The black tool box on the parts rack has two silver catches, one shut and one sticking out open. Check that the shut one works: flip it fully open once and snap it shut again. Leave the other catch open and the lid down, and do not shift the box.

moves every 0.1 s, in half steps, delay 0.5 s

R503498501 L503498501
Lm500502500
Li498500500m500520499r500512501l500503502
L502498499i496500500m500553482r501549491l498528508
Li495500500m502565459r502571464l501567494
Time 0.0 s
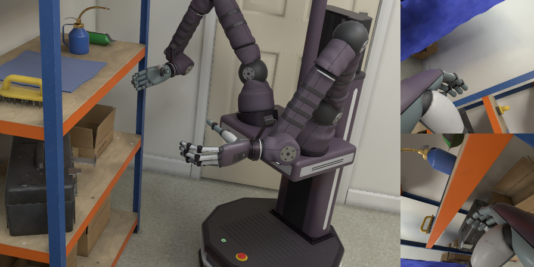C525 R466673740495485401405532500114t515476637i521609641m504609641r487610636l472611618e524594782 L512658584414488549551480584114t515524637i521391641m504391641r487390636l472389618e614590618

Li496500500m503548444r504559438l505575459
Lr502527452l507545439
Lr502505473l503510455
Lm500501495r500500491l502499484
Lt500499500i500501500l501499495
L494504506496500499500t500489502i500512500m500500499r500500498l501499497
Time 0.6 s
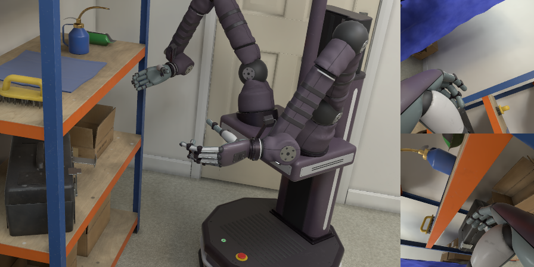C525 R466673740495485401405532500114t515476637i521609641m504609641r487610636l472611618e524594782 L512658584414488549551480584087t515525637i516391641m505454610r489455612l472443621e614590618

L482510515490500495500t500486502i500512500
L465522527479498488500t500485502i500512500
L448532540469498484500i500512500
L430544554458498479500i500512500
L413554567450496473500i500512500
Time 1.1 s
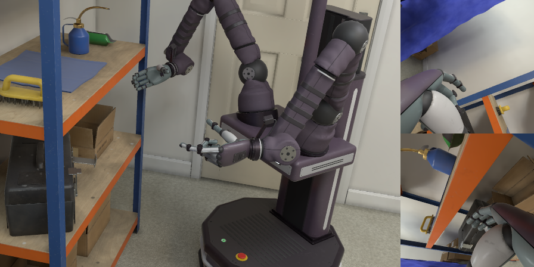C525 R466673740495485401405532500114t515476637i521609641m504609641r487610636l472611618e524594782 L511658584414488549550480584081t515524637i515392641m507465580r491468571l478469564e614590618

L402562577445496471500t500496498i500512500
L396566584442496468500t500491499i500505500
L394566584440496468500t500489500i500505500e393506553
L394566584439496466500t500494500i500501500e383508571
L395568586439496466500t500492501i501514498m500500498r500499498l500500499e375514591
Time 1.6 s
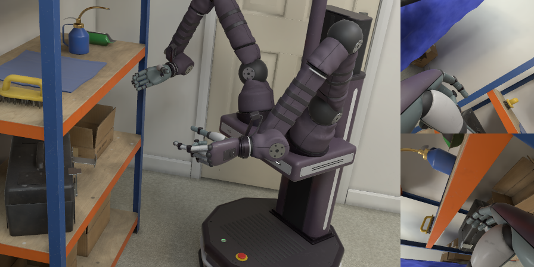C525 R466673740495485401405532500114t515476637i521609641m504609641r487610636l472611618e524594782 L501666591413508549548493587052t515506641i515413641m507465580r491468571l478468563e607590619

L393568587440496468500t500499500i500501500m500499500r500500499l500501500e372524611
L393570587440494468500t500499499m500500501l500500501e369536633
R502498499 L392570585438494469500t500500499i500495501m500500501r500500501l500500501
L397566581441494470500i500498500
L405560574446496473500
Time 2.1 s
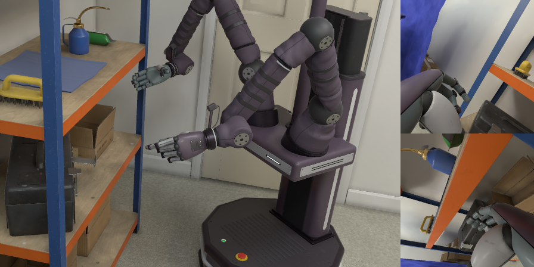C525 R466673740495485401405532500114t515476637i521609641m504609641r487610636l472611618e524594782 L477683608419548534547520586037t515496640i515423641m507465580r491468570l478468563e584592631

L419550565453496476500
L432542554461496480500
L448532544469498485500
L461524533477498489500
L476516521485498493500
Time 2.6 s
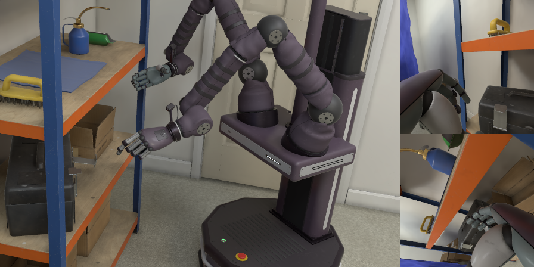C525 R466674741495485401405532500114t515476637i521609641m504609641r487610636l472611618e525594782 L454700624434575504553544573033t515493639i515424641m507465580r491468570l478468563e557603661

hold
L499500503497500499500
hold
hold
hold
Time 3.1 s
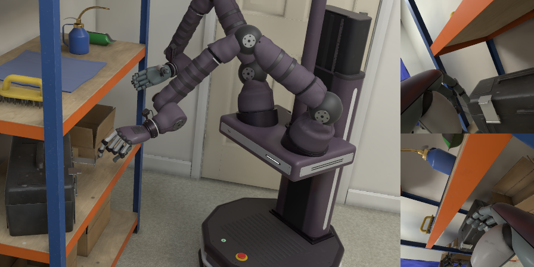C525 R466674740495485401405532500114t515476637i521609641m504609641r487610636l472611618e525594782 L441709633444581483558553561033t515493639i515424641m507465580r491468570l478468563e548615680

hold
hold
L505496496
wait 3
L499498498
L490500495
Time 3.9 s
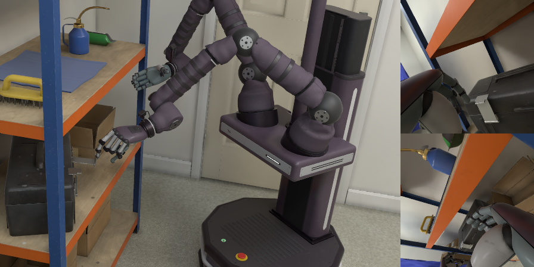C525 R466674740495485401405532500114t515476637i521609641m504609641r487610636l472611618e525594782 L440710634446582481559554560033t515493639i515424641m507465580r491468570l478468563e547616680

L477502489
L462508482500502500500
L450516478
L444524475502502499500
L447532476503502501500
L460532482e472554487
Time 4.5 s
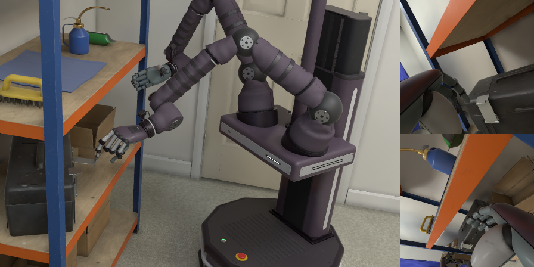C525 R466673740495485401405532500114t515476637i521609641m504609641r487610636l472611618e525594782 L439710633445582481559554560033t515493639i515424641m507465580r491468570l478468563e547617679

L475530490501504502500
L488526496
L497522499
L502516499500500500500
hold
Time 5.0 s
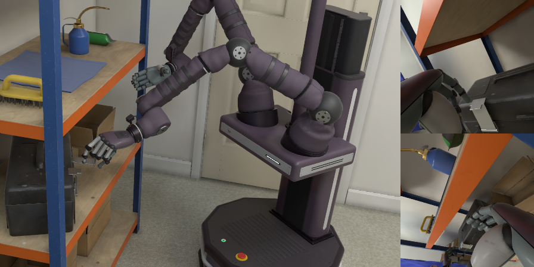C525 R466674740495485401405532500114t515476637i521609641m504609641r487610636l472611618e525593782 L428715628446582482560553560033t515493639i515424641m507465580r491468570l478468563e540628675

hold
hold
L506510498
L508516499i499501500
L513518502
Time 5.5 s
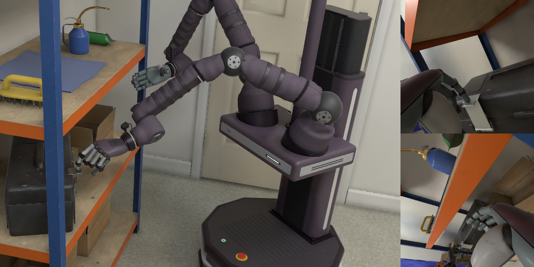C525 R466673741495485401405532500114t515476637i521609641m504609641r487610636l472611618e524593782 L426720628445582483561553559034t515493639i515423640m507465580r491468570l478468563e538632675

L517516500
L522514501i499505500
L526512501i499507500
L529510505i499509500
L532508506i499511500
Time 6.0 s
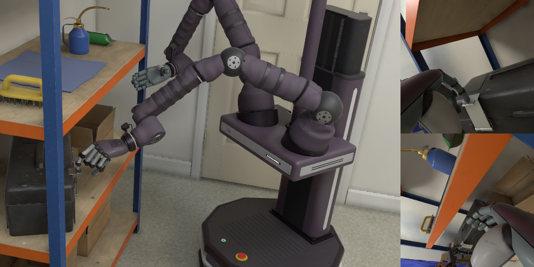C525 R466673741495485401405532500114t515476637i521609641m504609641r487610636l472611618e524593782 L426721628444581482560554559035t515493639i515420640m507465580r491468570l478468563e538632675

L530502506i500511499
L523494505
L507480502504498499500i501506499
L490466497503498501500i501500500
L467468491503498503500i500496500
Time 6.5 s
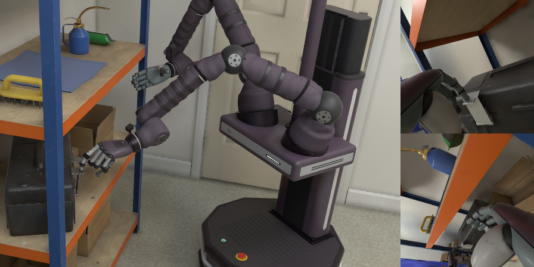C525 R466673740495485401405532500114t515476637i521609641m504609641r487610636l472611618e524594782 L431721629444581482560554559035t515493639i514421641m507465580r491468570l478468563e539630676

L449478486i500495500
L441496483501498504500
L448508485i500498500
L469516492501498504500
L495518498
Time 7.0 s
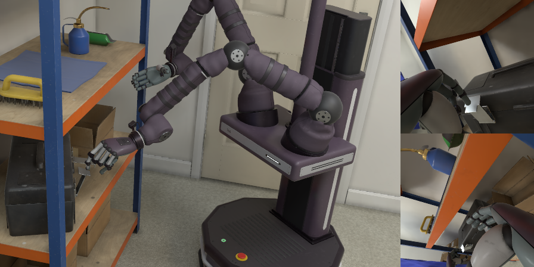C525 R466673741495485401405532500114t515476637i521609641m504609641r487610636l472611618e524593782 L430717629444581483559553560032t515493639i515428640m507465580r491468570l478468563e541627676

L522518507504498505500e500506519
L542512511505496507500
L554514515505494509500
L559518517506492511500
L560534519506492511500
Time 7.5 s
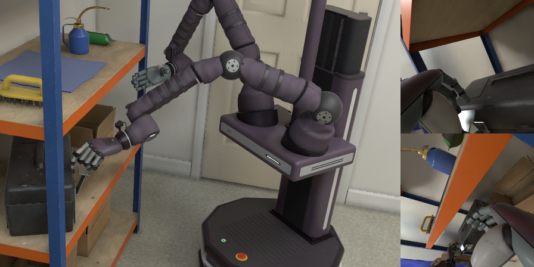C525 R466673740495485401405532500114t515476637i521609641m504609641r487610636l472611618e524593782 L421719626443581483558554562033t515493639i515424640m507465580r491468570l478468563e537635672

L555546519507492513500
L545560514507492513500
L533568509507492513500
L519568506506492511500
L510564503505494509500
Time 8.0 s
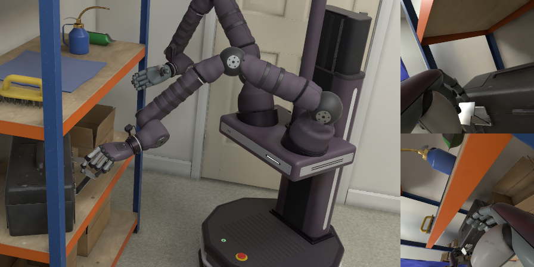C525 R466673740495485401405532500114t515476637i521609641m504609641r487610636l472611618e525594782 L431724630439577484551555566034t515493639i515424640m507465580r491468570l478468563e539632678

L503552501505496507500
L503540501504496505500
L500522500
L502510499
hold
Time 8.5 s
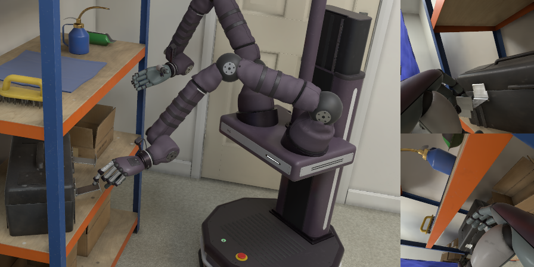C525 R466674740495485401405532500114t515476637i521609641m504609641r487610636l472611618e525593782 L437738632433573483543555571034t515493639i515424640m507465580r491468570l478468563e536641680

Li500500501
hold
L502498499t500507500i500493501
L502490495i500492500
L504482488t500505500i500492500e503488501
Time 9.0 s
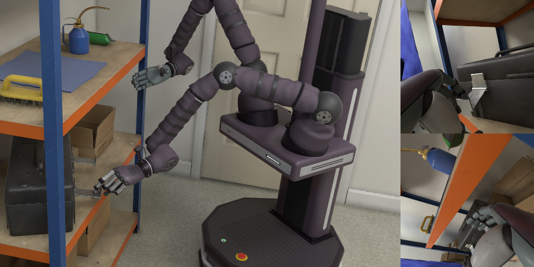C525 R466673741495485401405532500114t515476637i521609641m504609641r487610636l472611618e525593782 L437743632432571483540555573034t515493639i515423640m507465580r491468570l478468563e535646679

L504480464i500498500e500490489
L502490446i500501500e496502476
L496502434e492514467
L484508442
L472512457
L465508474
L477494489
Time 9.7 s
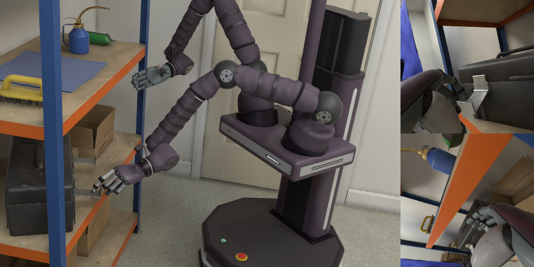C525 R466674741495485401405532500114t515476637i521609641m504609641r487610636l472611618e525594782 L438741629432571483540555573044t515499639i515415641m507465580r491468570l478468563e535645677

L496476499
L508456504498500501500
L512446504
L507440502496500501500
L501438502
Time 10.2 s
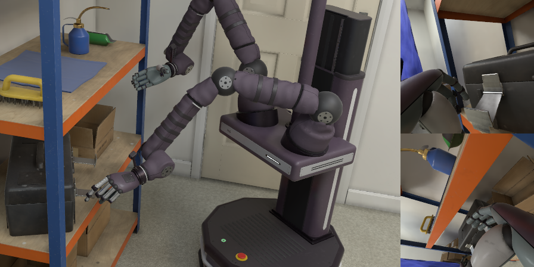C525 R466674740495485401405532500114t515476637i521609641m504609641r487610636l472611618e524593782 L433743619432572483540555573044t515500639i515416641m507465580r491468570l478468563e533650671

L493436498
L486436496497500499500
L477440495e508476504
L472444493496500499500
L468452492
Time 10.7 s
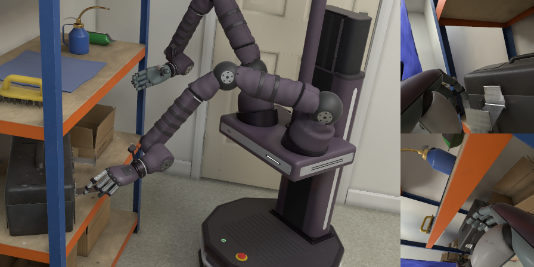C525 R466673740495485401405532500114t515476637i521609641m504609641r487610636l472611618e524594782 L433735619432571483540556572044t515500639i515416641m507465580r491468570l478468563e535643673

L465458491t501499501
L467468491498500501500
L469476490
L474482492498500501500t500499500
L478486493
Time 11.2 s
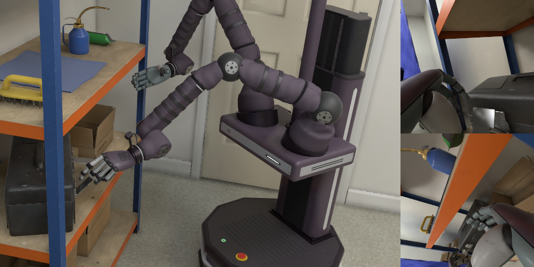C525 R466674741495485401405532500114t515476637i521609641m504609641r487610636l472611618e525594782 L429721618432571481540558571044t515500639i515416641m507465580r491468570l478468563e537636673

L483490495t500499499
L488492496
L492496496
L497498499t500501500
hold
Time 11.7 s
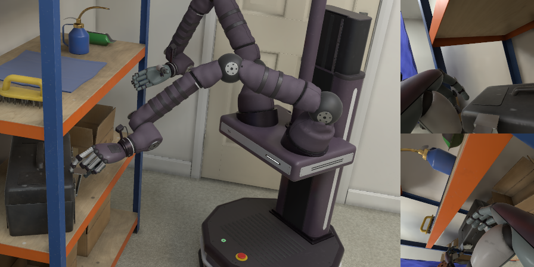C525 R466674740495485401405532500114t515476637i521609641m504609641r487610636l472611618e525594782 L421715616432571480540559570044t515500640i515416641m507465580r491468570l478468563e536637670

hold
hold
hold
hold
hold
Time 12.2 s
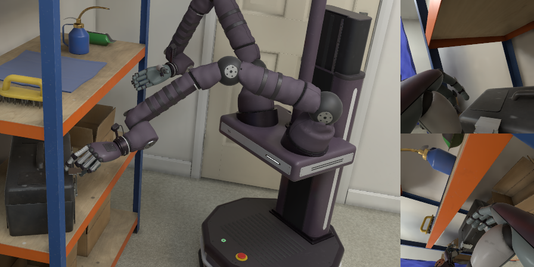C525 R466673740495485401405532500114t515476637i521609641m504609641r487610636l472611618e525594782 L419714615432571479540559570044t515500639i515416641m507465580r491468570l478468563e536638669

hold
L513496506t500513500i500488500
L527496511t500521500i500476500
L546494522t500520498i500477499
L561494527t500512498i500487499
L577490538t500506499
L591488546
L599484552e538438552
L599484552
L589484547
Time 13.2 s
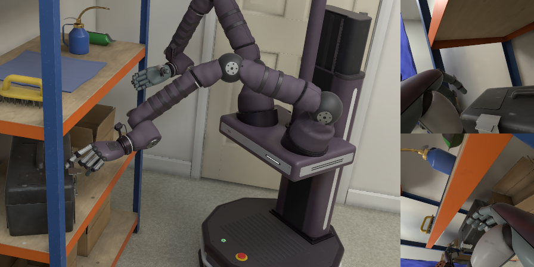C525 R466674740495485401405532500114t515476637i521609641m504609641r487610636l472611618e525594782 L422714617432571480540559570074t515519639i515394641m507465580r491468570l478468563e537635671

L576486541
L560488532
L544492523
L526494512
L513498506
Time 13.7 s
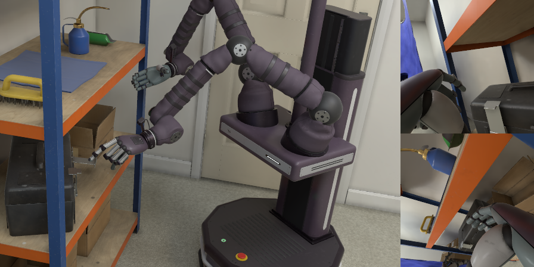C525 R466674741495484401405532500114t515476637i521609641m504609641r487610636l472611618e525594782 L443711629432570480540559570082t515525637i515390640m507465580r491468570l478468563e546619683

hold
hold
hold
hold
hold
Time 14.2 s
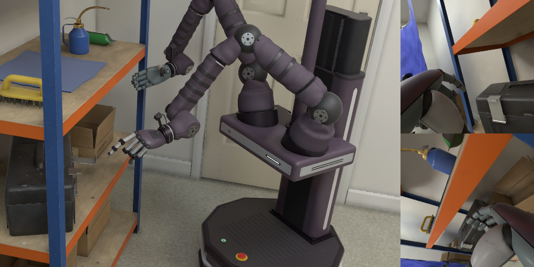C525 R466674740495485401405532500114t515476637i521609641m504609641r487610636l472611618e525594782 L454709635432570479540559570082t515525637i515390640m507465580r491468570l478468563e550614686

hold
hold
hold
hold
hold
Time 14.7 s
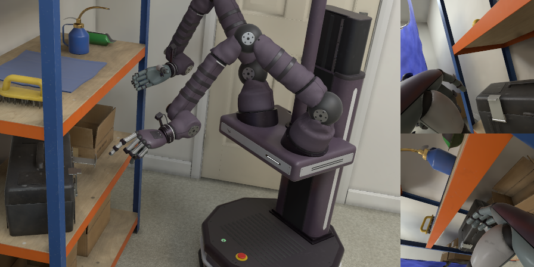C525 R466674740495485401405532500114t515476637i521609641m504609641r487610636l472611618e525594782 L454709635432571480540559570082t515525637i515390640m507465580r491468570l478468563e550614686

hold
hold
hold
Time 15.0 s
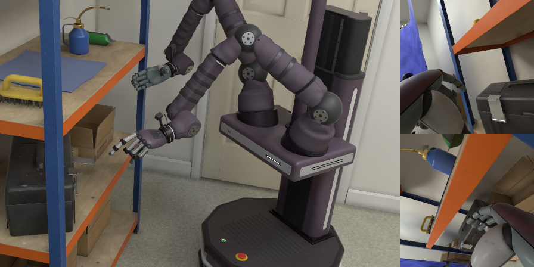C525 R466674740495485401405532500114t515476637i521609641m504609641r487610636l472611618e525594782 L454709635432571480540559570082t515525637i515390640m507465580r491468570l478468563e550614686

hold
hold
hold
hold
hold
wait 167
done
